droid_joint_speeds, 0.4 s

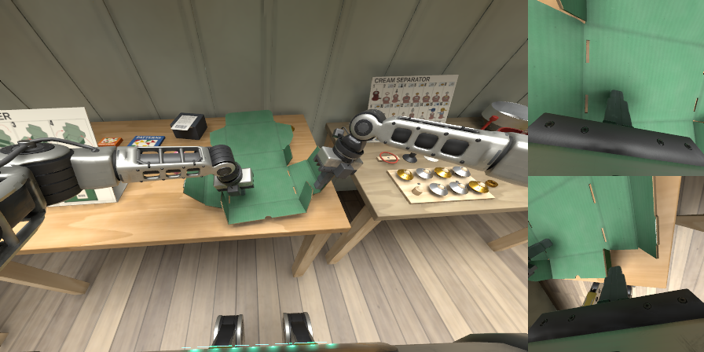R joints 74 50 -88 97 93 -70 36, 447 -179 94, -4 30 -95, 13 -94 -31, 0. L joints 73 27 -100 91 61 -60 74, 485 63 17, 26 -14 -96, 0 -99 14, 0. Torso joints 419. Base. Head -2 48. Camera 118 -3 510, 66 -2 -75, -3 -100 0

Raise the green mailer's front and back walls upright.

[0.00, -0.19, -0.11, -0.02, -0.06, 0.12, 0.17, 1.00, 0.00, 0.00, 0.00, 0.01, 0.00, -0.01, 0.00, 1.00, -0.002, 0.000, 0.000, 0.000, 0.00, 0.00]
